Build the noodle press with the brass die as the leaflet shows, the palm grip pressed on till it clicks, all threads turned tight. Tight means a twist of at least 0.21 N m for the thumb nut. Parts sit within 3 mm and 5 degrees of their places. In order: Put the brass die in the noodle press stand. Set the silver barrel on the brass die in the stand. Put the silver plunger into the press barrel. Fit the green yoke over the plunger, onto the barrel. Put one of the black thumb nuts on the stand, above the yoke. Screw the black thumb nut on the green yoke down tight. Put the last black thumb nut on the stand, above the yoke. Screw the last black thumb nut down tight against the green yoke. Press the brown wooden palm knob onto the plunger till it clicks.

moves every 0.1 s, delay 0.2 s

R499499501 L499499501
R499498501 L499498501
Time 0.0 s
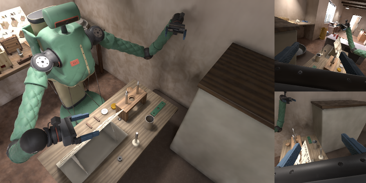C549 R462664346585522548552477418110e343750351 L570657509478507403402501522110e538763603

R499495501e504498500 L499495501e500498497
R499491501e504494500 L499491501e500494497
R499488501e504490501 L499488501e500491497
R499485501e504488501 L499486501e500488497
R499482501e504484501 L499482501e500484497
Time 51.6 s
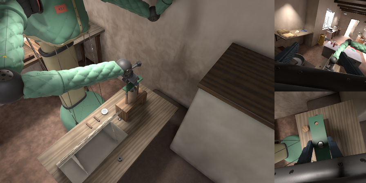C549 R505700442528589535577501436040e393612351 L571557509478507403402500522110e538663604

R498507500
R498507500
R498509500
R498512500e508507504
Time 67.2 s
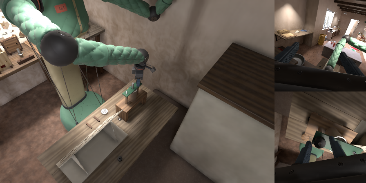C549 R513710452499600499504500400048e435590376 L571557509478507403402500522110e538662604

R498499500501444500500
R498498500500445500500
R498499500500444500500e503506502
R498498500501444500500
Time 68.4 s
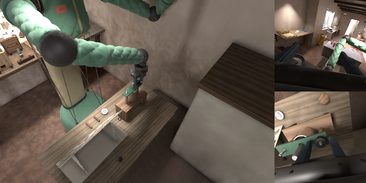C549 R512710452499600500562500578048e435590376 L571557509478507403402500522110e539662604

R499498500500443500500
R499498500500447500500
R498499500500467500500
R498499500500488500500
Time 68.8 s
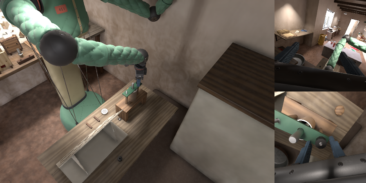C549 R513710452500600500487500599048e435589376 L571557509478507403402500522110e539663604

hold
hold
R498498500500500500460
R498498500500500500460
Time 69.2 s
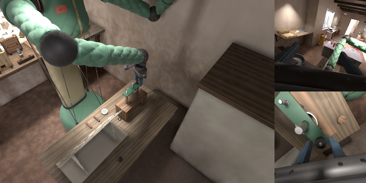C549 R512710452499600500458500591048e435590376 L571557509478507403402500522110e539662604

R499499500500500500460
R499499499500500500472
R499499499500504499500
R499499499500523499500
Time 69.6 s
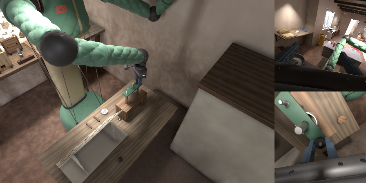C549 R512710452499600500458500591028e435590376 L571557509478507403402500522110e539662604

R499499500500543500500e504503503
R498499500500554500500
R498499500499556500500
R498499500499557500500
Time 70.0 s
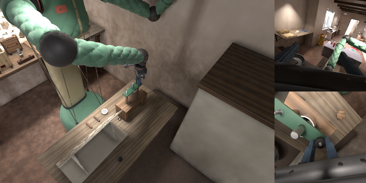C549 R512710452499600500487500599028e435590376 L571557509478507403402500522110e539662604

R498499500499557500500e504504503
R498499500499555500500
R498499500499556500500
R498499500499556500500e505503504
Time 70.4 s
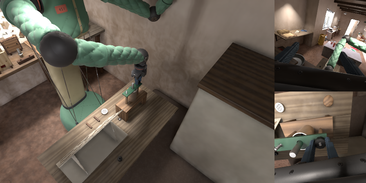C549 R512710453499600500563500578028e435590375 L571557509478507403402500522110e539662604

R498499500499557500500
R498499500499556500500
R498499500499556500500
R498499500499557501500e506504505
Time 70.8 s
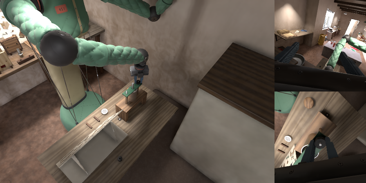C549 R513710453500600501600500508028e435589376 L571557509478507403402500522110e539662604

R498499500499556501500
R498499500499557501500
R498499500499556501500
R498499500499556500500e506504505
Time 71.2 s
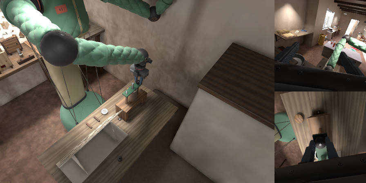C549 R513710453500600500575500434028e435589376 L571557509478507403402500522110e539662604

R498499500499556500500
R498499500499557500500
R498499500499557500500e505505504
R498499500499555500500
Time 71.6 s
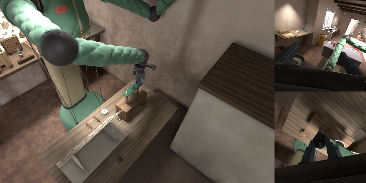C549 R513710452500600500504500400028e435589376 L571557509478507403402500522110e539662604

R498499500499557500500
R498499500499556500500e505506503
R498499500499555500500
R499499500499556500500e506503505
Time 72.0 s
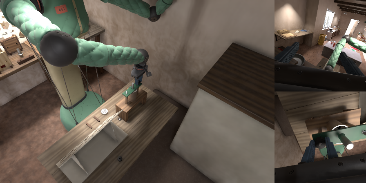C549 R513710452500600500430500429028e435590376 L571557509478507403402500522110e539663604

R499499500500557500500
R499499500500556500500
R499499500500552500500e504505503
R499499500500533500500
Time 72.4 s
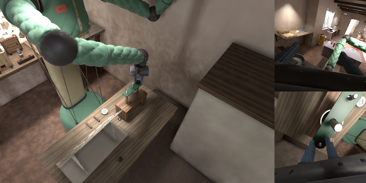C549 R513710452500600500400500501028e435589376 L571557509478507403402500522110e538663604

R499499500500513500500
hold
hold
R499499500500500500520
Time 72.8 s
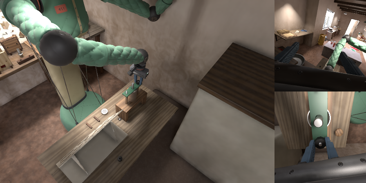C549 R513710452500600500413500549028e435589376 L571557509478507403402500522110e539662604

hold
hold
hold
R498498500500496500500
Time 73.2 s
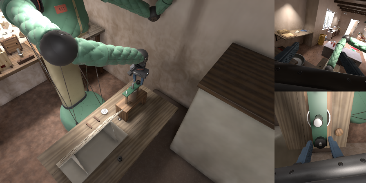C549 R513711452500600500413500549048e435589376 L571557509478507403402500522110e539662604

R498498499500477500500
R498498500500457500500
R499499500500446500500e505505504
R499499500500443500500
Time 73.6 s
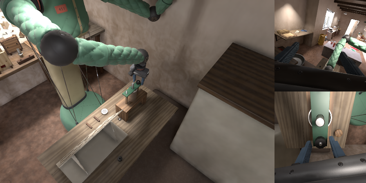C549 R513710452500600500407500538048e435589376 L571557509478507403402500522110e539662604

R499499500500444500500
R498499500500445500500e503505502
R498498500501443500500
R498498500501444500500
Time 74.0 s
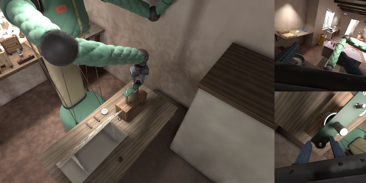C549 R513711452499600500408499461048e435590376 L571557509478507403402500522110e539662604

R498499500500443500500e504506503
R498499500500445500500
R499498500500443500500
R499498500501443500500e503504502
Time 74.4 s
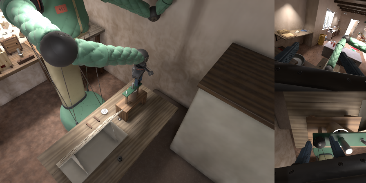C549 R513711452499600500464500407048e435590376 L571557509478507403402500522110e539662604

R499498500501443500500
R498499500500444500500
R498499500500444500500e504506503
R498499500501444500500
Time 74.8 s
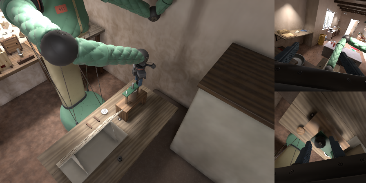C549 R513710452499600500544500410048e435589376 L571557509478507403402500522110e539662604

R499498500501444500500
R498499499500444500500e504505503
R498498500500444500500
R498498500500444500500
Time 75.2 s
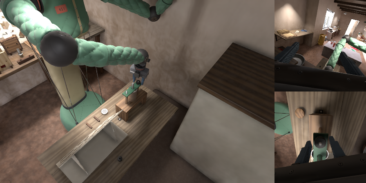C549 R513711452499600500595501469048e435590376 L571557509478507403402500522110e539662604

R499499500501443500500e504506503
R499499500501444500500
R499498500500444500500
R498499500500444500500e504506503
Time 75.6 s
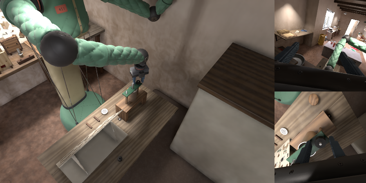C549 R513711452499600500588501547048e435590376 L571557509478507403402500522110e539662604

R498499500500443500500
R498498500500444500500
R498498500500445500500e504505503
R498499500501449500500
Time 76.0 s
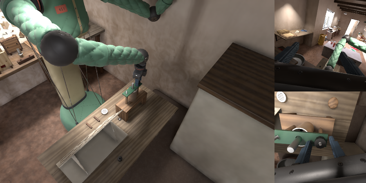C549 R513711452500600500526500597048e435590376 L571557509478507403402500522110e539662604

R499499500500467500500
R499499499500487500500
hold
R498498500500500500500
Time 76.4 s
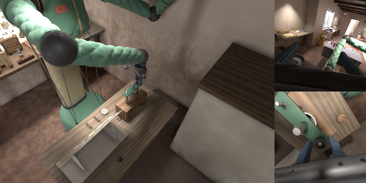C549 R513711452500600500460500592048e435590376 L571557509478507403402500522110e539662604

R498498500500500500460
R498499500500500500460
R498499500500500500460
R498499500500500500460
R499498500500500500472
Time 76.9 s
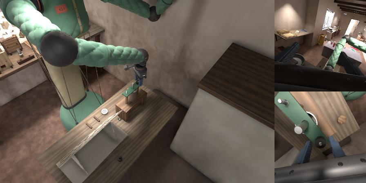C549 R513710452499600500458500591047e435590376 L571557509478507403402500522110e539662604

hold
R499498500500504500500
R499498500500523500500
R498498500500543499500e504504503
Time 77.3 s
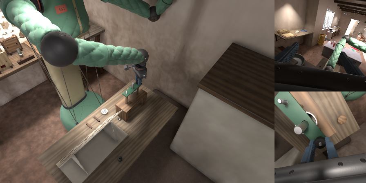C549 R513711452499600500458500591028e435590376 L571557509478507403402500522110e539662604

R498498500499554499500
R498498500499556500500
R498498500499556500500e504505503
R498498500499556500500
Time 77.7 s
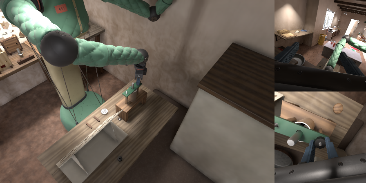C549 R513711452499600500517500599028e435590376 L571557509478507403402500522110e538662604

R498498500499556500500e505505504
R498498500499557500500
R497498500499556500500e505505504
R497498500499555500500
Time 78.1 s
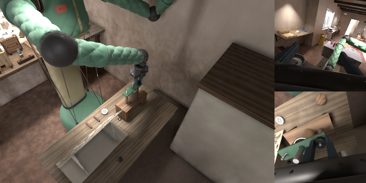C549 R513711453500600500583500555028e435590375 L571557509478507403402500522110e538662604

R497498500499556500500e506504505
R497498500499557500500
R497498501499556501500e506505505
R497498501499557501500
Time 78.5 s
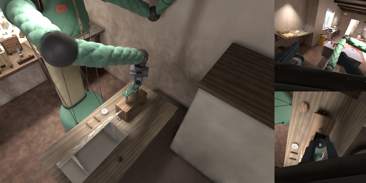C549 R513711453500600500598500479028e435590375 L571557509478507403402500522110e538662604

R497498501499557500500e505505504
R497498501500557500500e505505504
R497498501500557500500
R497498501500557500500e505506504
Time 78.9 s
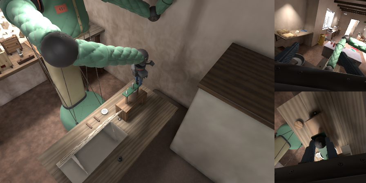C549 R513711452500600500552500415028e435590376 L571557509478507403402500522110e538662604

R498498501499555500500
R498498501499556500500e505505504
R498498501500556500500
R498498501500556500500e504505503
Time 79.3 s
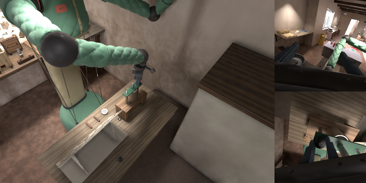C549 R513711452500600500474500403028e435590376 L571557509478507403402501522110e538662604

R498498501499556500500
R498498501499557500500e505505504
R498498501500555500500
R498498501500555500500e504505503
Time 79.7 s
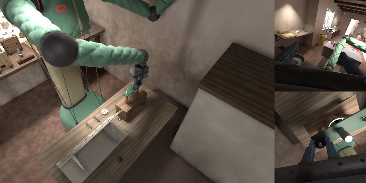C549 R513711452500600500412500453028e435590376 L571557509478507403402500522110e538662604

R498498501500556500500
R499498501500553500500e505506504
R499498501500533500500
R499498501500513500500
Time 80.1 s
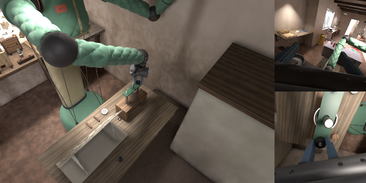C549 R513711452500600500405500530028e435590376 L571557509478507403402500522110e538662604

hold
hold
R499498500500500500520
hold
hold
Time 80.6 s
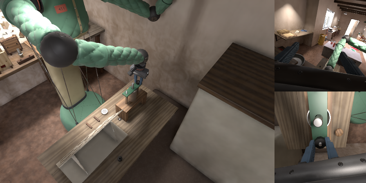C549 R513711452500600500413500548028e435590376 L571557509478507403402500522110e538662604

hold
R498499500500496500500
R498499500500477500500
R498499500500457500500e505505504
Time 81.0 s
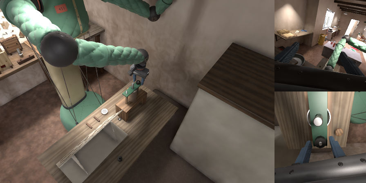C549 R513711452500600500413500549048e435590376 L571557510478507403402500522110e538662604

R498499500500447500500
R498498500500445500500
R498499500500444500500e504506503
R499498500501444500500
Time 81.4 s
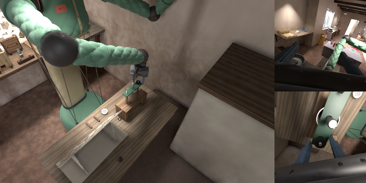C549 R513711452500600500400500500048e435590376 L571557509478507403402500522110e538662604

R499498500501443500500e504505503
R498499499500444500500
R498499500500445500500
R498499500500444500500e504506503
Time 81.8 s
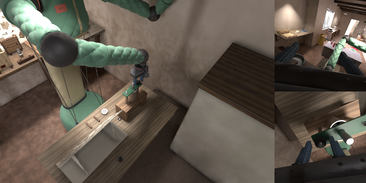C549 R513711452499600500432500427048e435590376 L571557509478507403402500522110e538662604

R499498500501443500500
R499498500501443500500e504503504
R498499500500443500500
R498498500500444500500
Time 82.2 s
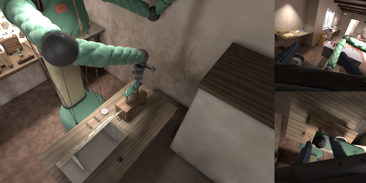C549 R513711452499600500504500400048e435590376 L571557509478507403402500522110e538662604

R498497499500445500500e503504502
R498499499501444500500
R499499500501444500500
R498499500500444500500e504506503
